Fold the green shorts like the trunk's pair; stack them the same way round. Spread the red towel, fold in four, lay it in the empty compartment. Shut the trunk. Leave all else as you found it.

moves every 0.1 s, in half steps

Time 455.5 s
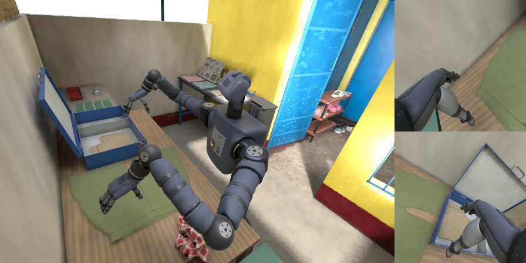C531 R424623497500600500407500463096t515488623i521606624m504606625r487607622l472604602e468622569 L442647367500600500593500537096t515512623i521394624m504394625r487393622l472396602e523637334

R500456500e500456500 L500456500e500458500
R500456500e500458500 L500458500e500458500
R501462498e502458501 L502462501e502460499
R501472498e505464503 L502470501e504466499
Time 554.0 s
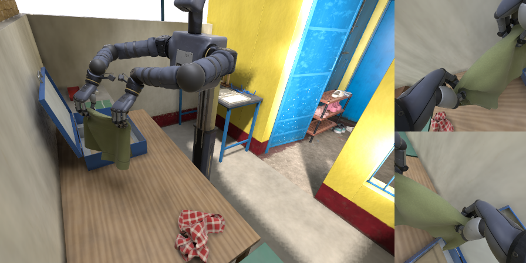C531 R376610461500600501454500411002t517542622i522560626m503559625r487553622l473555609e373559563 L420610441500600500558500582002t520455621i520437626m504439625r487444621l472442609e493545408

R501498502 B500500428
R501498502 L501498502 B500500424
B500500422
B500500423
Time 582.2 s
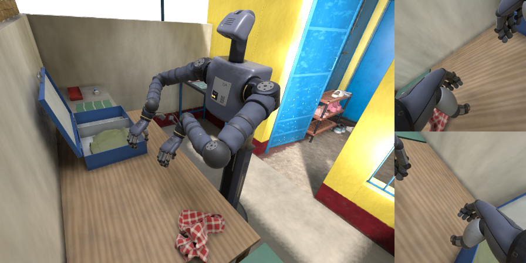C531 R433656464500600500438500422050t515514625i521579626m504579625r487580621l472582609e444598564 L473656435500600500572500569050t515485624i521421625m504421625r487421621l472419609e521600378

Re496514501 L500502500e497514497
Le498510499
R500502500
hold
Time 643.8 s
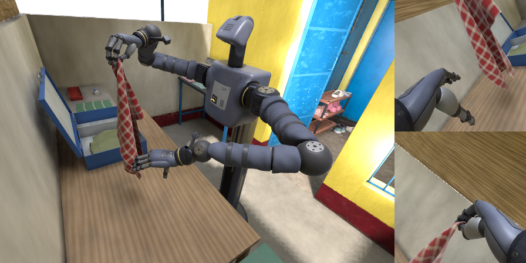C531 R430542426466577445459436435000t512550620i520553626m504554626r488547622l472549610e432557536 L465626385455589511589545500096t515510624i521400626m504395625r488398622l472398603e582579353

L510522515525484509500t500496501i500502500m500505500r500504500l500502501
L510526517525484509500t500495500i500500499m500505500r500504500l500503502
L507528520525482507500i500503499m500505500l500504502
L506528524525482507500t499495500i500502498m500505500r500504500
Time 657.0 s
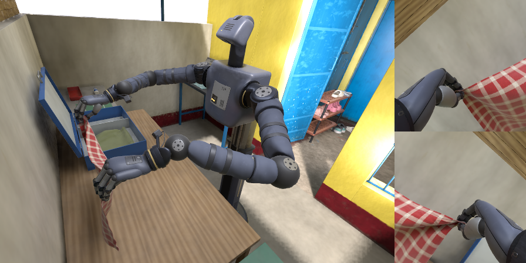C531 R385604430457582462438442446000t513550620i520554626m504554626r488547622l472549610e433589542 L444604341448582476574558535000t514453622i517444626m504448624r487451621l472448609e567594355

hold
hold
hold
hold
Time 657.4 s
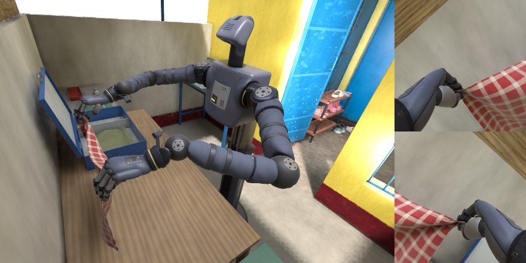C531 R385604430457582462438442446000t513550620i520554626m504554626r488547622l472549610e433589542 L444604341448582476574558535000t514453622i517444626m504448624r487451621l472448609e567594355

hold
hold
hold
hold
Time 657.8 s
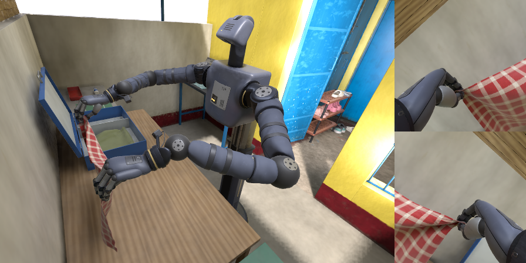C531 R385604430457582462438442446000t513550620i520554626m504554626r488547622l472549610e433589542 L444604341448582476574558535000t514453622i517444626m504448624r487451621l472448609e567594355

hold
hold
hold
hold
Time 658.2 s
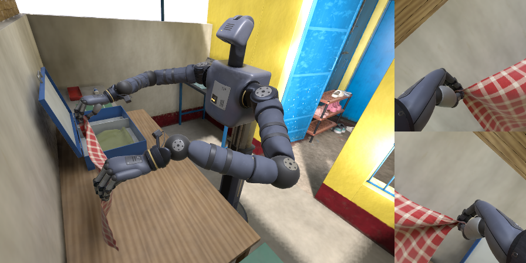C531 R385604430457582462438442446000t513550620i520554626m504554626r488547622l472549610e433589542 L444604341448582476574558535000t514453622i517444626m504448624r487451621l472448609e567594355

hold
hold
hold
hold
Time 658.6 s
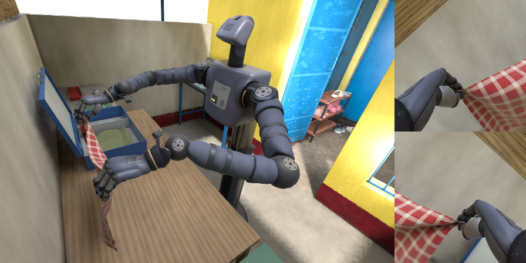C531 R385604430457582462438442446000t513550620i520554626m504554626r488547622l472549610e433589542 L444604341448582476574558535000t514453622i517444626m504448624r487451621l472448609e567594355

hold
hold
hold
hold
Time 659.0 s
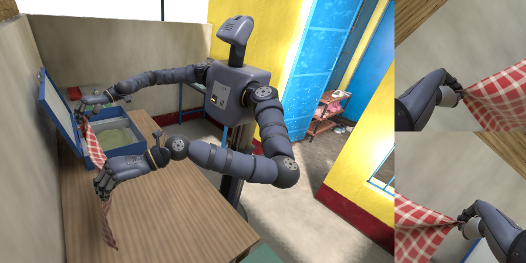C531 R385604430457582462438442446000t513550620i520554626m504554626r488547622l472549610e433589542 L444604341448582476574558535000t514453622i517444626m504448624r487451621l472448609e567594355

hold
hold
hold
R496516499 L499516496
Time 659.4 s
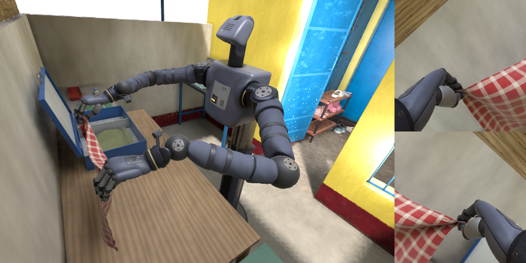C531 R385604430457582462439442446000t513550620i520554626m504554626r488547622l472549610e433589542 L444605341448582476574558535000t514453622i517444626m504448624r487451621l472448609e567594355

R492534500 L498534491
R490550499e504516501 L496550491
R489556501 L496556491
R493560504 L498560493
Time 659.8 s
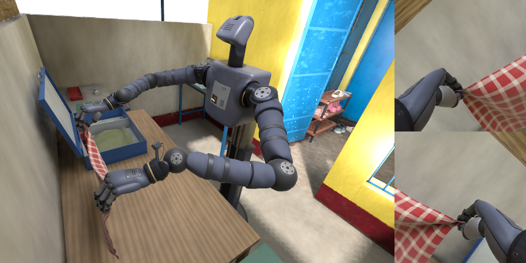C531 R383615430457582462438443446000t513550620i520554626m504554626r488547622l472549610e434593542 L443616338448582476574557535000t514453622i517444626m504448624r487451621l472448609e567598357

R497560505 L501560496
R502558507 L508560502e508522508
R512558511 L513558507
R521560516 L524560512
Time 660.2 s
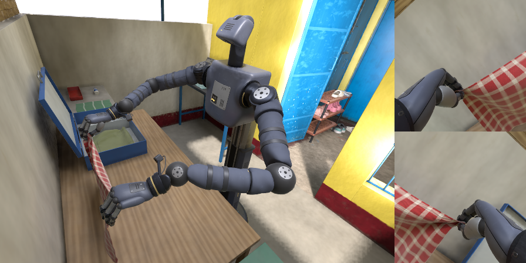C531 R384629432457582462438443446000t513550620i520554626m504554626r488547622l472549610e436600543 L445629339448582476574558535000t514453622i517444626m504448624r487451621l472448609e569604359

R530562520 L530562520
R536562522 L535560524
R537560524e519530524 L537560524
R539560525e521530524 L539560525
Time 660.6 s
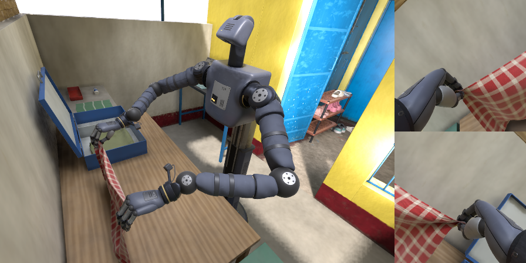C531 R392642437457582462439442446000t513550620i520554626m504554626r488547622l472549610e440608548 L453642344448582476574558535000t514453622i517444626m504448624r487451621l472448609e576611362

R541560525499500502500e524532527 L541560525
R544560528 L544558530499500502500
R548558531498500501500 L548558531
R551558534 L551558534499500502500
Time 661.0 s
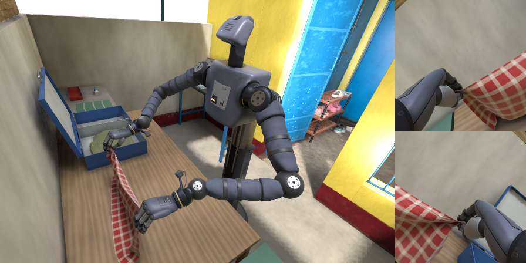C531 R402655443456581461439441447000t513550620i520554626m504554626r488547622l472549610e446615554 L463655350447581475573558535000t514453622i517444626m504448624r487451621l472448609e585619368

R553558535 L551558534498500501500e547532535
R551556534499500502500 L551556534498500501500e546530539
R552552532 L550554532499500502500e547532543
R549552534498500501500 L551552534499500504500e547534550
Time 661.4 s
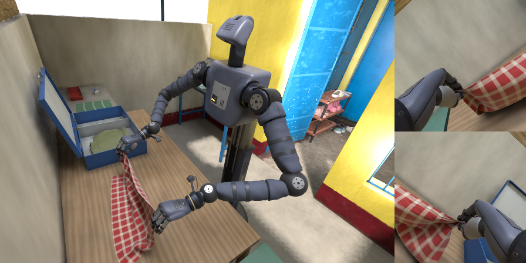C531 R413667451455580460440440447000t513550620i520554626m504554626r488547622l472549610e454621560 L474667358446580475572560534000t514453622i517444626m504448624r487451621l472448609e595626376

R549552534497500503500 L551552534
R551550534e532518521 L549550534497500503500
R553550533498500501500e528516520 L549550534
R549548534497500503500e530516518 L550548532499500504500
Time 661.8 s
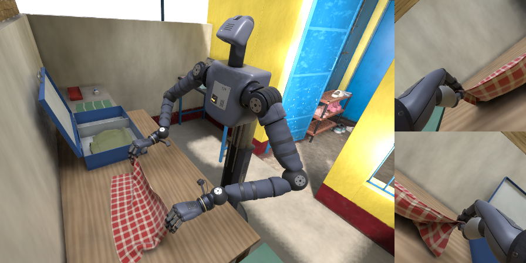C531 R424678458453578458441438449000t513550620i520554626m504554626r488547622l472549610e461625565 L485678365444578474571562533000t514453622i517444626m504448624r487451621l472448609e605633390

R549546534e531516516 L548544531499500504500
R546540531499502502500e527514515 L546540531497500503500
R544536528498500501500e526514513 L542534530497500503500e512548642
R540532527498500501500e524510512 L540532527e485550676
